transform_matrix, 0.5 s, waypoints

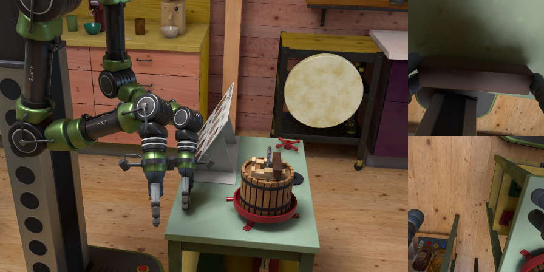R 337 -300 187, 0 0 -100, -27 96 0, 106, tips 0 -62 145, 12 61 146, -12 61 147. L 356 -20 39, 0 0 -100, 14 -99 0, 103, tips 0 60 145, 12 -60 147, -12 -60 147. Base. Camera 606 -1233 856, -14 89 -44, 99 17 2
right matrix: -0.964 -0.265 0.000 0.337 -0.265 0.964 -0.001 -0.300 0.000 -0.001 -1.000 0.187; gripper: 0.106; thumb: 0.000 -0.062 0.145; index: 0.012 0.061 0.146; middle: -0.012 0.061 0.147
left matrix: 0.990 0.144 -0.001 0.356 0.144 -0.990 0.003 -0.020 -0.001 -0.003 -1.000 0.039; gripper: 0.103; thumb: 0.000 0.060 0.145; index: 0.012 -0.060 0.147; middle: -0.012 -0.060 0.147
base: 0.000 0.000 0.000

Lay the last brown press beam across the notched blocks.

right matrix: -0.964 -0.267 0.001 0.337 -0.267 0.964 -0.005 -0.299 0.000 -0.005 -1.000 0.187; gripper: 0.107; thumb: 0.000 -0.063 0.145
left matrix: 0.990 0.139 0.000 0.415 0.139 -0.990 0.005 -0.020 0.001 -0.005 -1.000 0.159; gripper: 0.088; thumb: 0.000 0.049 0.147; index: 0.012 -0.052 0.148; middle: -0.012 -0.049 0.148
